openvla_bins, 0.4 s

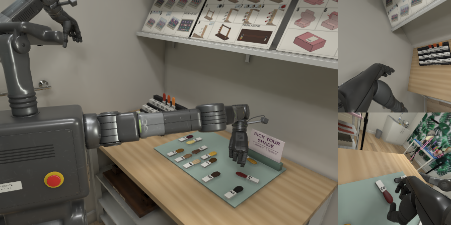R 309 218 1021, 5 93 36, -24 36 -90, 16, tips 17 25 106, 17 69 107, 6 44 74, -10 40 66, -22 39 60. L -426 -310 1056, -2 89 46, -20 45 -87, 96, tips 15 12 123, 21 -106 124, 4 -106 125, -13 -107 122, -28 -104 102. Base. Camera 650, 3 -92 -39

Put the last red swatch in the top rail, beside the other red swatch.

147 150 107 115 200 137 44 128 128 128 128 128 128 128 128 128 128 128 128 128 128 128 128 128 128 128 128 128 255 128 128 128 128 128 128 128 128 128 128 128 128 128 128 128 128 128 128
